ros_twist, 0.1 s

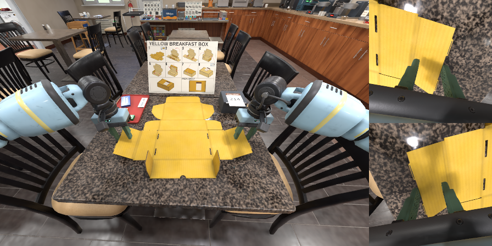R 574 -234 811, 0 9 -100, -1 100 9, 42. L 573 246 812, -1 -10 -100, -2 100 -9, 42. Base. Head 0 44. Camera 224 0 1222, 72 0 -69, 0 -100 0

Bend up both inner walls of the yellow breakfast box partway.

right_twist: {linear: {x: -0.001, y: 0.087, z: 0.072}, angular: {x: 0.24, y: 0.00, z: 0.02}}
right_gripper: {position: 0.040}
left_twist: {linear: {x: 0.001, y: -0.087, z: 0.074}, angular: {x: -0.25, y: 0.00, z: -0.02}}
left_gripper: {position: 0.040}
cmd_vel: {linear: {x: 0.000, y: 0.000}, angular: {z: 0.00}}
head: {pan: 0.00, tilt: 0.00}
